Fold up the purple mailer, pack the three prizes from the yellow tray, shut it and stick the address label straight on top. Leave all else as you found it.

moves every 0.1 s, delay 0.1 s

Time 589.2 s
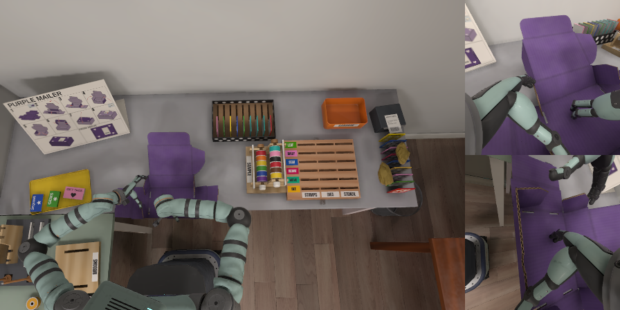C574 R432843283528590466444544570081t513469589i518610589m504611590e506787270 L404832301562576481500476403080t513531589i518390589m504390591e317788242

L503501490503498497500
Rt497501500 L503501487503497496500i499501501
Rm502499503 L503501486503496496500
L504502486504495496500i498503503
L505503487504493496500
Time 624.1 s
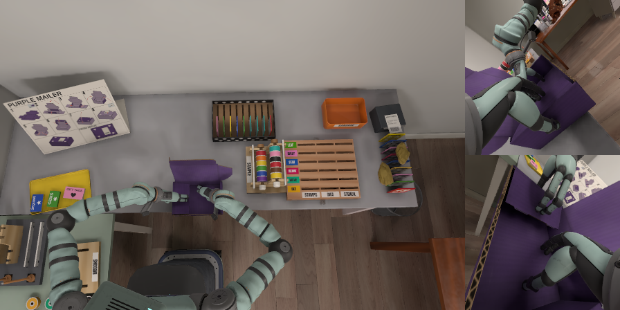C574 R470847301499600500417499556064t513499605i518578605m504574605e544798241 L439838295514599501401514496048t513490605i518429605m504429605e347776267

L498507500500500505500t500496500i500505500m500505500
L498507500500500505500t500496499i500506499m500506499
L499505500500500504500m500505500
L498504500500500504500t500495500i500505500m500504500
L498504500500500504500t500495500m500503500
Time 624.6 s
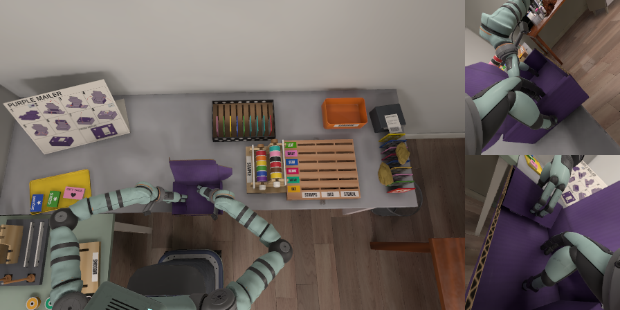C574 R470847301499600500417499556064t513499605i518578605m504574605e544798241 L438841295506600500400506495037t513485604i518435605m504435605e350774268

L499503500500500503500t500495500i500504500m500503500
L499502499t500495499i500504499m500504500
L498502499t500493499i500505499m500504500
L498503500500501500500t500492499i500505500
L498503500t501492499i500506500m500504500
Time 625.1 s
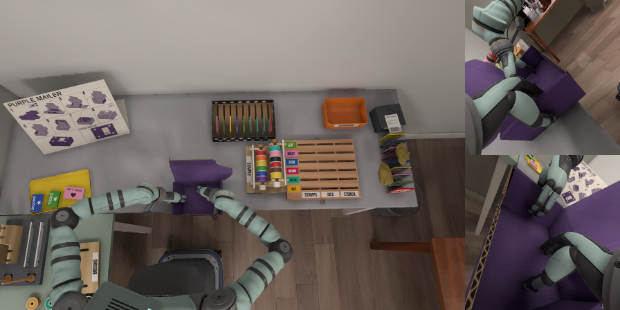C574 R470847301499600500417499556064t513499605i518578605m504574605e544798241 L437843295502600500400502496027t513480604i518440605m504440605e350774269

L498503499t501491498i499506499m500504499
L498503499t501491498i499507498m500505499
L498503500t501490498i499507498m500505499
L498503500499501500500t501490498i500508498
L498504500t501489497m500505499
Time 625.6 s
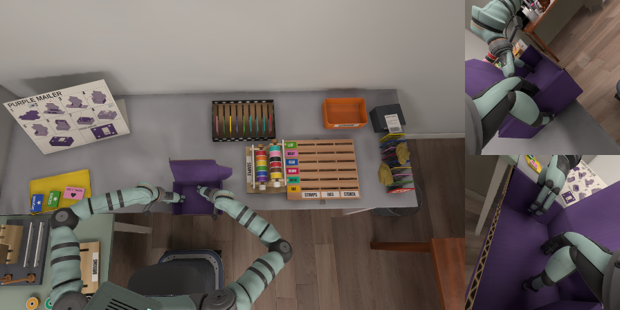C574 R470847301499600500417499556064t513499605i518578605m504574605e544798241 L436843295502600500400502496020t513476603i517443604m504443604e350775268

L497505500500501499500t501488497i500509498m500505499
L497504499500500494500t501488497i500510498m500506499
L496502499500500489500
L496501500500500486500t501486496i500511497m500507498
L496501500500500487500t501485496i499514496m500509497
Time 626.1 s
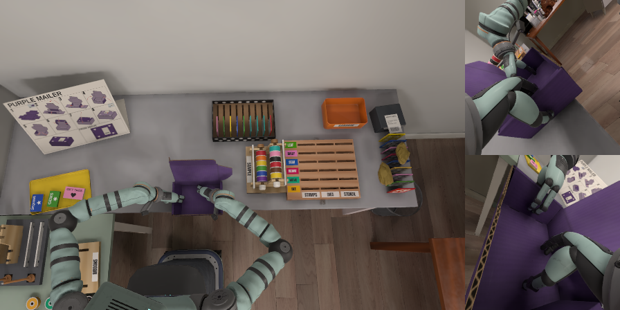C574 R470847301499600500417499556064t513499605i518578605m504574605e544798241 L435843295513599500401513497018t513474603i518443605m504442605e344781265

L497501500500500492500
Lt501486496i499515495m500510496
Lt501485495i500514495m500509497
Lt501485494i500513495
Lt501484494m500506498
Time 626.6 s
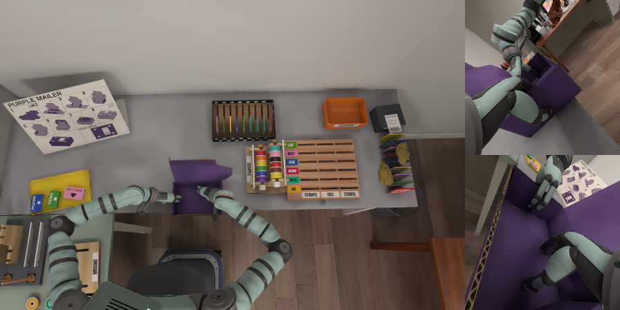C574 R470847301499600501417499556064t512499605i518578605m504573605e544798241 L434843295522598500402522497005t513468602i518451603m503450603e342785262

L502499499t501483494i499511496
L503500499500500504500t501483493i499512495m501505498
L505502499500500512500t502482492m501506498
L504501499500500506500t502481491i499513494m501506497
L501499500500500492500t502480491i499514494m500507497
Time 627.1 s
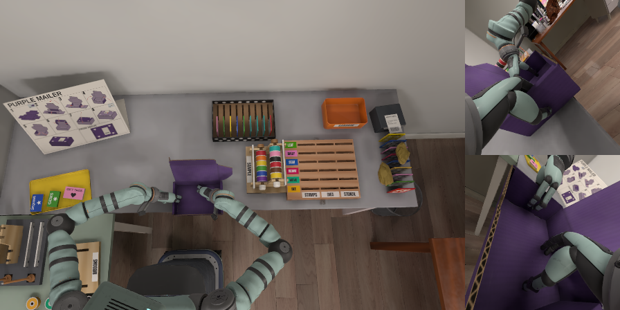C574 R470847301499600501417499556065t511498604i518577605m503574605e544798241 L435843295512599500401512497004t513468602i518451604m504451603e345780265

L499498500500500489500
Lt502477489i499517492m500510496
Rt501505500i500499500 L500499500t502476488i499519491m500511495
Rt501506500
R501504498t501513500i500488500m500494501
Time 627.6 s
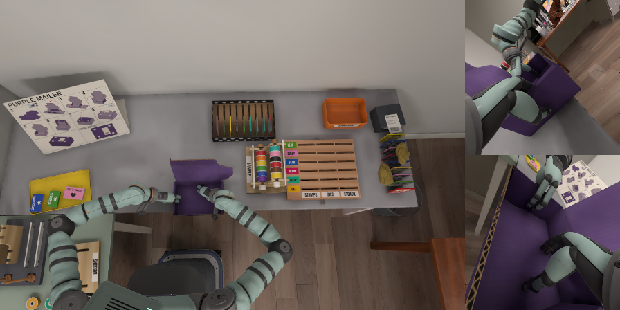C574 R470847302499600501417499556066t511498604i518577605m503576605e544798241 L435843295522598500402522497003t513467602i516451604m503451604e342785262

R500491498499498499500t502526499i500479499m500486500 L501499499500501503500t504476488i501519491m501512494
R499472498499495500500t503537494i500473496m500481498 L502500500500503508500e512486510
R498461499500491501500t504539488i499473493m500483496 L502501500500505511500
R496463499501486502500t500496501i500502501m500500501 L502501498501505513500
R492469500501483503500t499488504i500508503m500500502 L501502498501503509500
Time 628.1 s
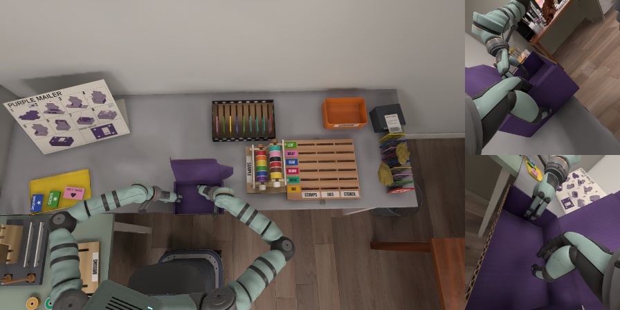C574 R469835301499600500412499547003t515537598i517547601m503558603e546790244 L435843295510600500400510503003t514467602i518451604m503452604e348778267

R487476502501483504500t498483506 L499502499500502504500
R480484505501483504500m500498501 L498502499
R476490508501483504500m500498500
R471494508501485502500
R466497506502488499500
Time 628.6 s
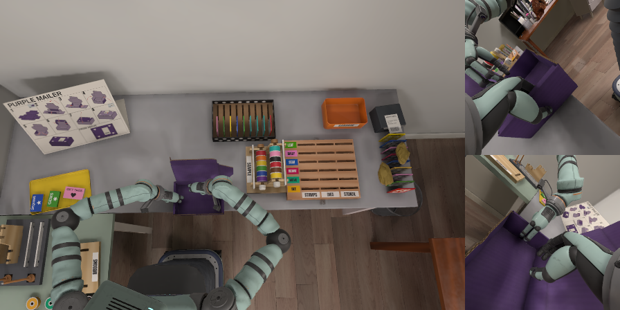C574 R459826304491600501402491517026t513520604i517558605m503559605e537789254 L435843295504600500400504505003t514468602i518452604m503452603e349777268

R459500503503494494500 Lt501475488m501511494
R453503501503499487500
R465503500503501489500
R485500499502501495500
hold
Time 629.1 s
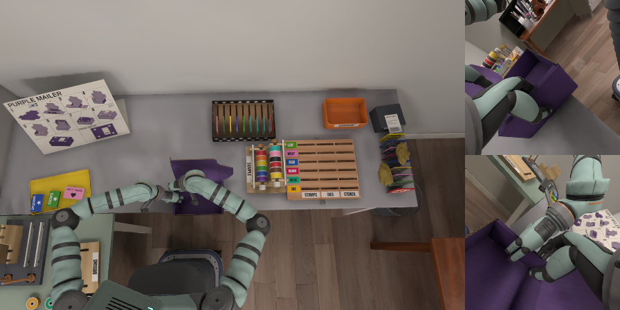C574 R440827306505600505401505509026t513520604i517558605m503559605e522787265 L435843295504600500400504505003t514468603i518452604m504452603e349777268

hold
hold
hold
R500503499
R500507499
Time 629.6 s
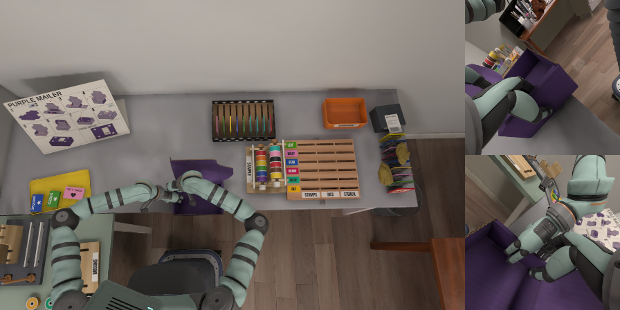C574 R440827306506600505401505509026t513520604i517558605m503559605e522787264 L435843295503600500400503505003t514468603i518452604m504453603e349777268

R500507499
R500506499
R502508499500500500500
R503510499i501502501 Lt500475487i499518491m500512493
R504511500i501503501
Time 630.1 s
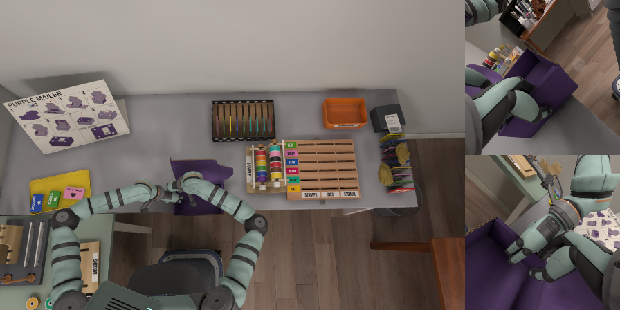C574 R440829306504600505400503509025t513520604i517557604m503558605e522789264 L435843295503600500400503505003t514468603i517452604m504452603e349777268

R504513500i501503502
Ri501504502m500501501
R504512499m500502501
hold
Ri502504502 Lt502476488m500513492
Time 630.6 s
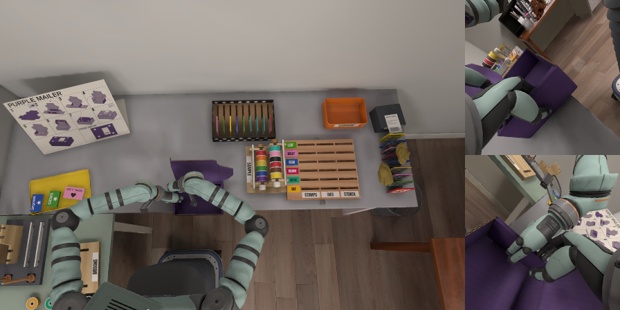C574 R440830306503600505400502509025t513520604i517557604m503558605e522789263 L435844295503600500400503505003t513468603i515452604m504452603e349777268

Ri502505502
Lt501482492i502515493m500510494
Lt500494498i501505498m500503498
Lt500501500i499500500m500499500
Ri501505502m500501500 Lt499501500i497499500m500499500
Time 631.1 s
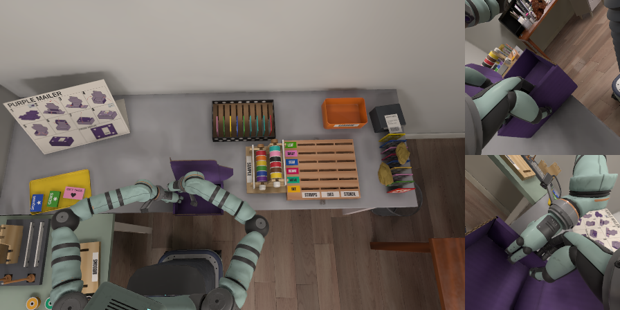C574 R440830306503600505400502510026t513520604i518557605m503559606e522789263 L435844295503600500400503505004t514468603i518451604m505451604e349777268

Lt499502500i498499500m500499500
Ri501506503
hold
Ri501507502m500499500
R503513499m500499500
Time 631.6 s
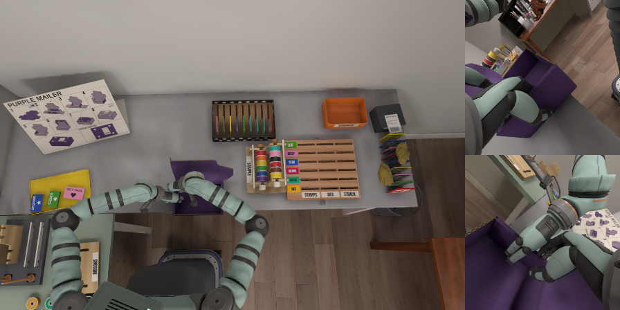C574 R440829306503600505400502510026t513520604i518557606m503559605e522789263 L435844295503600500400503505008t513470603i515449604m505450604e349777268

Li500501500
R502511499i501507501
R502502499i501507501
R505494498499500497500i501507501 Li500501499
R520494496497504500500e515499492
R536499493496509502500i500499500 L500497498
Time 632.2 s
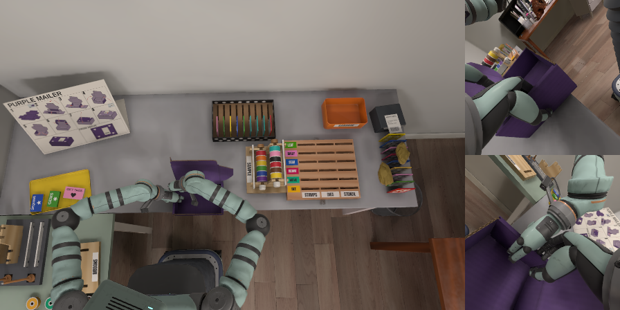C574 R445828306504600502401504512029t513520604i519564607m503559605e526788262 L435844296504600500400504505008t513470603i515450604m505450604e349777268

R540508489497512502500i499495499 L503488497500500502500i500501500
R536515489499515502500 L504480498500501503500
R531520490500516502500i499496499 L502485500500501502500
R527524492500516501500 L500494500t500504501i503497501m499500501
R520528495500516500500 Li503496501m499502501
